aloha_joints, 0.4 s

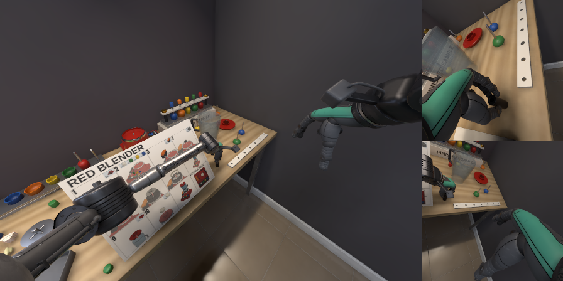R joints 41 75 -13 140 72 -94 51, 376 -249 338, 0 1 -100, 100 0 0, 96, tips 15 -12 123, 23 106 124, 6 106 125, -10 40 66, -21 39 60. L joints 56 7 -63 62 27 -58 39, 608 -33 49, 0 -1 -100, -97 25 -1, 16, tips 15 -30 124, 24 -61 126, 6 -62 125, -10 -40 66, -22 -39 59. Torso joints 328. Base. Head 0 36. Camera 109 0 576, 78 0 -63, 0 -100 0
[0.982, 0.125, -1.098, 1.088, 0.464, -1.020, 0.675, 0.17, 0.015, -0.030, 0.124, 0.024, -0.061, 0.126, 0.006, -0.062, 0.125, -0.010, -0.040, 0.066, -0.022, -0.039, 0.059, 0.718, 1.317, -0.226, 2.435, 1.261, -1.633, 0.893, 1.00, 0.015, -0.012, 0.123, 0.023, 0.106, 0.124, 0.006, 0.106, 0.125, -0.010, 0.040, 0.066, -0.021, 0.039, 0.060, 0.328, 0.000, 0.000, 0.000, 0.000, 0.629]

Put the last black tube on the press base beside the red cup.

[0.991, 0.132, -1.090, 1.113, 0.471, -1.046, 0.674, 0.00, 0.016, -0.038, 0.122, 0.023, -0.057, 0.124, 0.006, -0.057, 0.124, -0.010, -0.040, 0.061, -0.021, -0.039, 0.056, 0.718, 1.317, -0.225, 2.435, 1.262, -1.632, 0.893, 1.00, 0.015, -0.012, 0.123, 0.023, 0.106, 0.124, 0.006, 0.106, 0.125, -0.010, 0.040, 0.066, -0.021, 0.039, 0.060, 0.328, 0.000, 0.000, 0.000, -0.003, 0.626]
